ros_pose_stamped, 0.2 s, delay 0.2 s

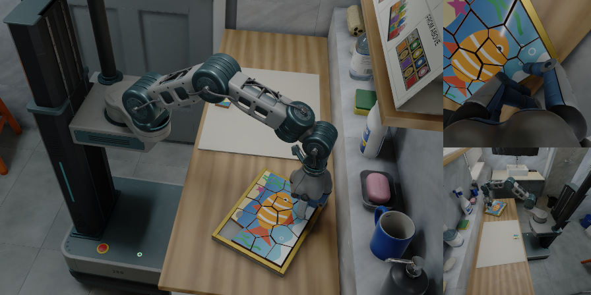R 653 -271 50, 1 2 -100, 96 -26 1, 0, tips 0 22 127, 28 0 158, 0 -18 94, -29 0 158. Base. Camera 537 -1071 1047, -11 70 -71, 99 17 2
pose: {position: {x: 0.6528, y: -0.2710, z: 0.0505}, orientation: {x: -0.795, y: -0.607, z: -0.012, w: 0.003}}
gripper: {position: 0.0000}
thumb: {thumb_x: 0.0000, thumb_y: 0.0225, thumb_z: 0.1270}
index: {index_x: 0.0281, index_y: 0.0000, index_z: 0.1579}
middle: {middle_x: 0.0000, middle_y: -0.0181, middle_z: 0.0942}
ring: {ring_x: -0.0289, ring_y: 0.0000, ring_z: 0.1581}
base: {forward: 0.0000, left: 0.0000, turn_left: 0.000}

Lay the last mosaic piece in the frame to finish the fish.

pose: {position: {x: 0.6515, y: -0.2693, z: 0.0614}, orientation: {x: -0.795, y: -0.607, z: -0.012, w: 0.003}}
thumb: {thumb_x: 0.0000, thumb_y: 0.0283, thumb_z: 0.1206}
index: {index_x: 0.0283, index_y: 0.0000, index_z: 0.1584}
middle: {middle_x: 0.0000, middle_y: -0.0229, middle_z: 0.0935}
ring: {ring_x: -0.0285, ring_y: 0.0000, ring_z: 0.1579}
